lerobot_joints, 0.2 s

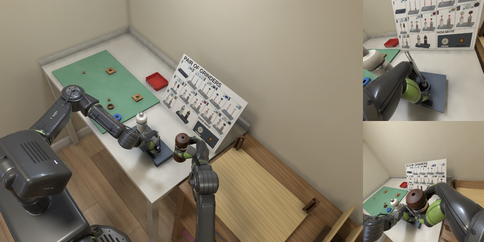R joints 62 39 -30 108 -100 71 -115, 499 -72 280, -11 81 -58, 99 15 1, 41, tips 15 17 124, 23 73 125, 6 73 124, -10 43 56, -22 42 51. L joints 87 37 -98 116 41 -82 127, 516 99 48, 21 -31 -93, -83 -56 0, 17, tips 14 -24 124, 15 -68 125, 7 -45 63, -10 -43 56, -22 -42 51. Torso joints 323. Base. Camera 82 -447 1113, 46 44 -78, 75 -65 7
{"right_j1.pos": 62.4, "right_j2.pos": 38.9, "right_j3.pos": -30.3, "right_j4.pos": 108.2, "right_j5.pos": -99.6, "right_j6.pos": 71.4, "right_j7.pos": -115.5, "right_grip.pos": 43, "right_thumb_x.pos": 15.1, "right_thumb_y.pos": 17.3, "right_thumb_z.pos": 124.4, "right_index_x.pos": 23.5, "right_index_y.pos": 73.2, "right_index_z.pos": 125.4, "right_middle_x.pos": 5.8, "right_middle_y.pos": 73.3, "right_middle_z.pos": 124.3, "right_ring_x.pos": -10.2, "right_ring_y.pos": 42.7, "right_ring_z.pos": 55.7, "right_little_x.pos": -21.8, "right_little_y.pos": 41.5, "right_little_z.pos": 51.2, "left_j1.pos": 87.2, "left_j2.pos": 36.9, "left_j3.pos": -97.7, "left_j4.pos": 115.6, "left_j5.pos": 41.1, "left_j6.pos": -82.5, "left_j7.pos": 126.8, "left_grip.pos": 18, "left_thumb_x.pos": 13.9, "left_thumb_y.pos": -24.0, "left_thumb_z.pos": 124.0, "left_index_x.pos": 14.9, "left_index_y.pos": -67.9, "left_index_z.pos": 125.4, "left_middle_x.pos": 6.7, "left_middle_y.pos": -44.7, "left_middle_z.pos": 62.9, "left_ring_x.pos": -10.3, "left_ring_y.pos": -43.2, "left_ring_z.pos": 55.8, "left_little_x.pos": -22.1, "left_little_y.pos": -42.2, "left_little_z.pos": 50.5, "t1.pos": 322.8, "forward.pos": 0.0, "left.pos": 0.0, "turn_left.pos": 0.0}

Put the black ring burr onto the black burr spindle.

{"right_j1.pos": 62.4, "right_j2.pos": 38.9, "right_j3.pos": -30.3, "right_j4.pos": 108.2, "right_j5.pos": -99.6, "right_j6.pos": 71.5, "right_j7.pos": -115.5, "right_grip.pos": 27, "right_thumb_x.pos": 17.1, "right_thumb_y.pos": 49.1, "right_thumb_z.pos": 115.5, "right_index_x.pos": 22.1, "right_index_y.pos": 59.1, "right_index_z.pos": 122.2, "right_middle_x.pos": 6.2, "right_middle_y.pos": 56.4, "right_middle_z.pos": 117.8, "right_ring_x.pos": -10.5, "right_ring_y.pos": 42.2, "right_ring_z.pos": 56.1, "right_little_x.pos": -21.1, "right_little_y.pos": 40.6, "right_little_z.pos": 52.1, "left_j1.pos": 87.2, "left_j2.pos": 36.9, "left_j3.pos": -97.7, "left_j4.pos": 115.7, "left_j5.pos": 41.1, "left_j6.pos": -82.5, "left_j7.pos": 126.8, "left_grip.pos": 3, "left_thumb_x.pos": 14.4, "left_thumb_y.pos": -27.5, "left_thumb_z.pos": 123.5, "left_index_x.pos": 15.4, "left_index_y.pos": -63.9, "left_index_z.pos": 124.9, "left_middle_x.pos": 6.7, "left_middle_y.pos": -44.7, "left_middle_z.pos": 62.8, "left_ring_x.pos": -10.6, "left_ring_y.pos": -42.7, "left_ring_z.pos": 55.6, "left_little_x.pos": -21.7, "left_little_y.pos": -42.2, "left_little_z.pos": 50.4, "t1.pos": 322.8, "forward.pos": -0.1, "left.pos": 0.2, "turn_left.pos": 0.0}
